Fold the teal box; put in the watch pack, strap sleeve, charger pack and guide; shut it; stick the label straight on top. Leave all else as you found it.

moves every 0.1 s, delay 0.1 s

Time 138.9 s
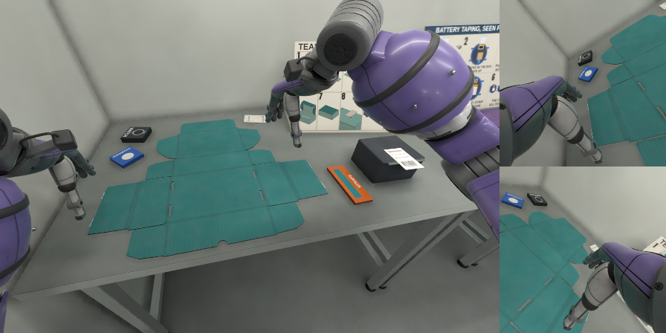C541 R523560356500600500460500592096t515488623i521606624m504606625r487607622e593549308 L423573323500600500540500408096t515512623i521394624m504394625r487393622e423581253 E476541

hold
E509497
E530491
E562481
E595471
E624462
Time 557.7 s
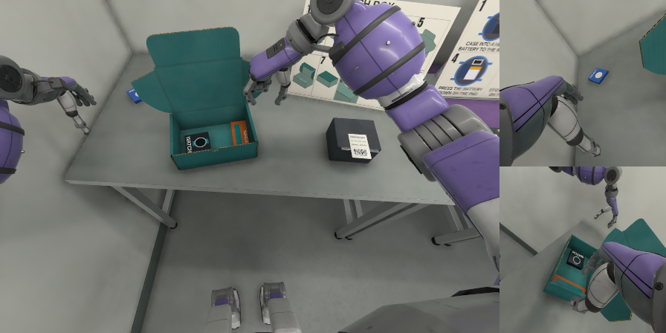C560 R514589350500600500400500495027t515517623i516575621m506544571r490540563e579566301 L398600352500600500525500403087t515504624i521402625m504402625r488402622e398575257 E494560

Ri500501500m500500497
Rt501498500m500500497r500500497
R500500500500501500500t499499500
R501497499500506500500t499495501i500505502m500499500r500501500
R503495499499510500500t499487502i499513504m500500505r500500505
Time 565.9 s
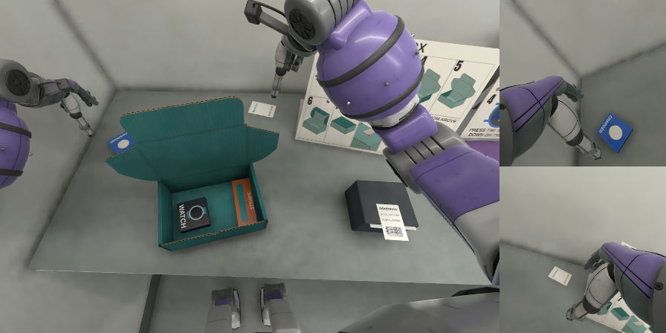C560 R520578357483598505527500596054t514500625i515594626m506544575r490540566e575572298 L398602352501600501532500405094t516507624i523398625m506397625r490460566e399576257 E494560

R494519529501500502500t501506500i501494500m500500499r500500499 L503510500501491499500t500496501i500503500m500501500
R494519528501500503500t500496499i500503499m500500501r500500501 L503510500501491499500t499500500i500501500m500502500
R495519528 L504509500501491499500
R495519529501501502500 L504509500501491499500t500502500
R495518530502501502500t500498500 L504510501501491499500
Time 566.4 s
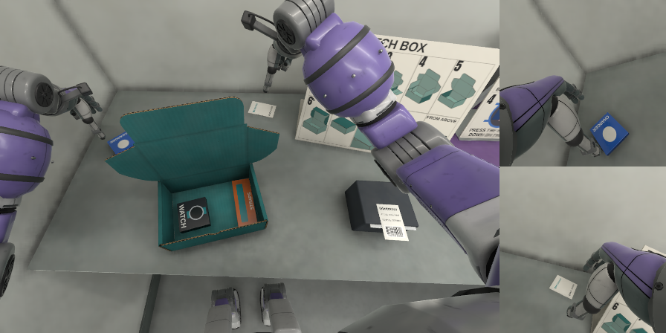C560 R518588372479598505528501596052t515501624i515592625m506544574r490540566e571573299 L400607352503600503547502412089t515505624i523400625m506400625r490460566e403580256 E494560

R495518528502501502500 L503510501501490499500
R496522521501500502500 L503510501501490499500
R496527514 L503510501502491499500
R496529510e495504498 L504510501502491499500
R495528510 L504510501501492499500
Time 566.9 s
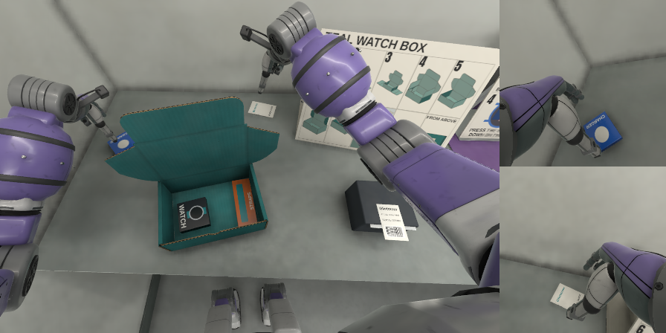C560 R515600384476597506528501596053t515500624i515593625m506544574r490540566e565574300 L402613353504600507562503421090t515506624i523400625m506401625r490460566e408584257 E494560

R494528510 L503514501500495499500
R494530509 L501517500
R494530509 L500519500
R494529509 L500519500
R497528505 L501517500
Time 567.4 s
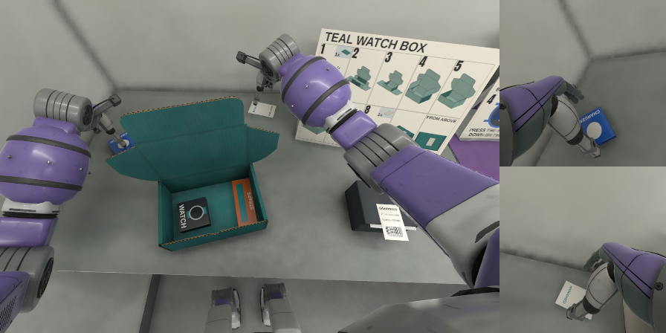C560 R512618390476597506528501596053t515500624i515593625m506544574r490540566e558576300 L403622353505600507567502426090t515506624i523400625m506401625r490460566e412588256 E494560

R499526502 L501515500
R500525500 L501514500
R499523499 L501513499
R500514499 L500508499
R500504500 L500503500
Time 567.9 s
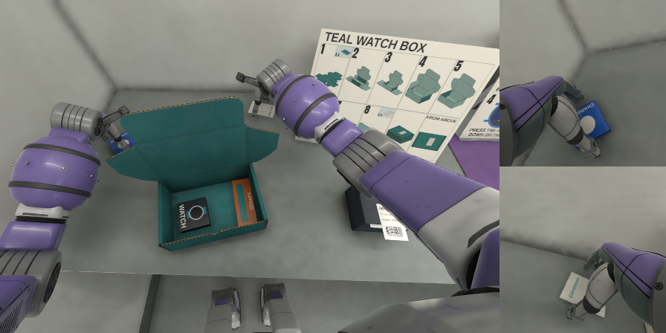C560 R512630390476597507528500596053t515500624i515593625m506544574r490540566e555578298 L404629353505600507567502425090t515506624i523400625m506401625r490460566e414589255 E494560

hold
hold
R499501500
R499503500 L500502500
R500505500 L500505500
R500506500 L500507500
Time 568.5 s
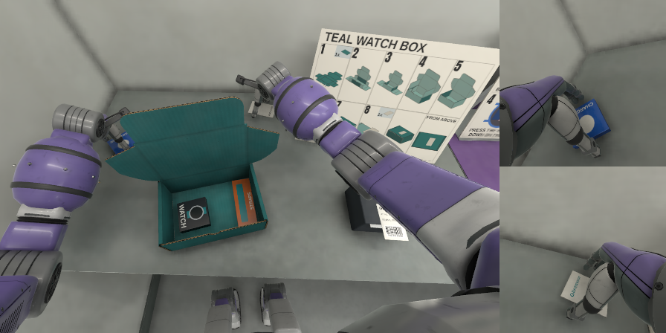C560 R511630390476597507528500596053t515500624i515593625m506544574r490540566e555578298 L404629353505600507567502426090t515506624i523400625m506401625r490460566e414589255 E494560

R500506500 L500506500
L500504500
R500502500
L500502500
hold
L500502500
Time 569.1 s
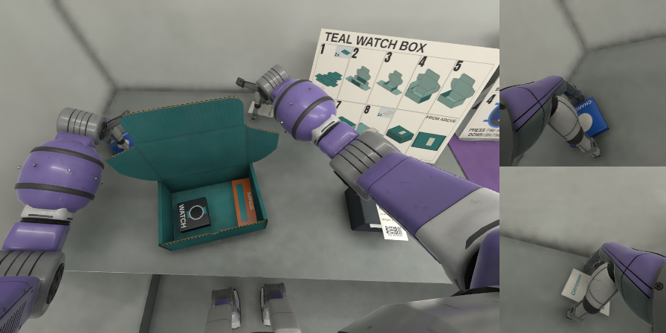C560 R511632390476597507528500596053t515500624i515593625m506544574r490540566e554578298 L404631353505600508567503426090t515506624i523400625m506401625r490460566e415590255 E494560

Lm501500500
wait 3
Rt500504499i500494495 L500501500t500495500i500505500m500506501
Rt500506496
Ri500493493 Li500505500m500506500
Rt500507493i500495492 L500502500t500495500i500504500m500505500
Ri500495492 Lt500495500i500505500m500505500
Rt500506491i500496492 Lt500494500m500505500
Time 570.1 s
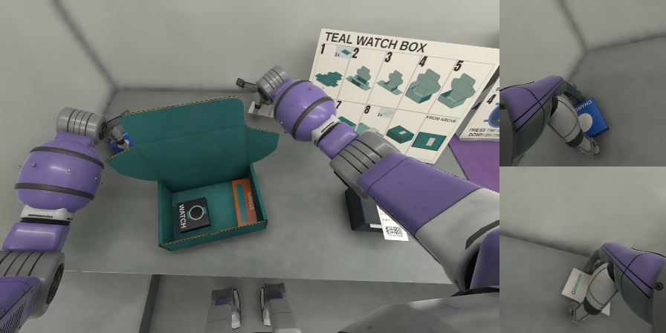C560 R511632390476597507528500596042t515506620i515584617m506544574r490540566e554578298 L404631353505600507567502426082t515503624i523406625m506405625r490460566e415590255 E494560

Rt500506491i500496493 Lt500494500i500505500m500505500
Rt500505492i500496495 Lt500493500i500505500m500505500
Rt501505495i501495498 Lt500493500m500505500
Rt501504497i501496500 Lt500493500i500505500m500505500
Rt501505498i501495500 Lt500497500i501500500m500505500
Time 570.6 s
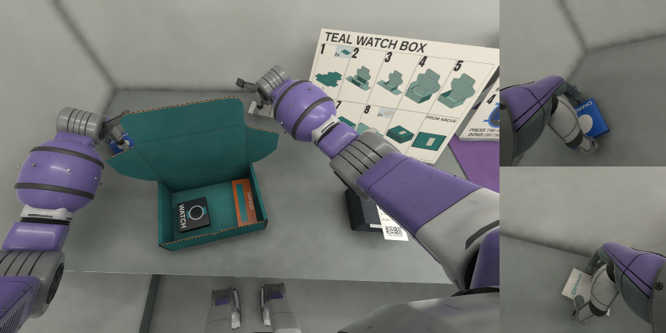C560 R511632390476597507528500596029t516516608i516576607m506544574r490540566e554578298 L404631353505600507567502426070t515497624i523414625m507410625r490460566e415590255 E494560

Rt500505499i500495500 Lm500505500
Rt500505500i500495500 Lt500498501m500505501
Ri500495500 Lm500505501
Ri501495500 Lt500496500m500501500
Rt501502500i501495500 L500502499t500491500i499503500m500502499r500500499
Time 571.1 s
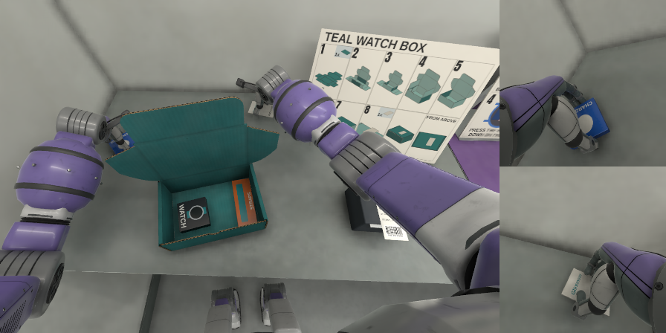C560 R511632390476597507528500596020t516522607i517569608m506544574r490540566e554578298 L404631353505600507567502426068t515497624i524413625m507414625r490460566e415590255 E494560

Rt501503500i501495500 Lt500489500i499504500m500503499r500500497
Rt501504500i501495500
Rt500504500i500495500 Lm500504500r500500497
Rt500504500i500495500 Lr500500497
Rt500504500i500495500
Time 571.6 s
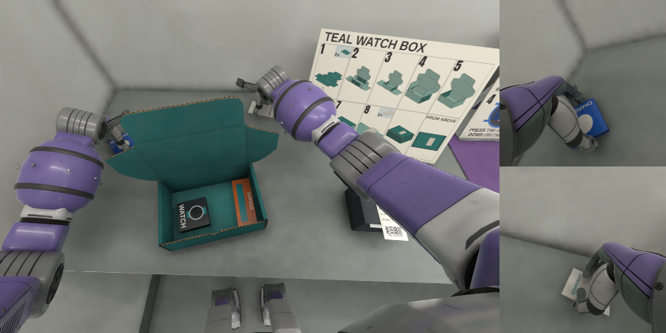C560 R511632390476597507528500596011t517526607i518562608m506544574r490540566e554578298 L404631353505600507567502426066t515495624i524414625m507414625r490459563e415590255 E494560

Rt500504500i500495500 Lr500500497
Rt500504500i500495500
Rt500504500i500495500
Rt501504500i501495500 Lr500499498
Rt501504500
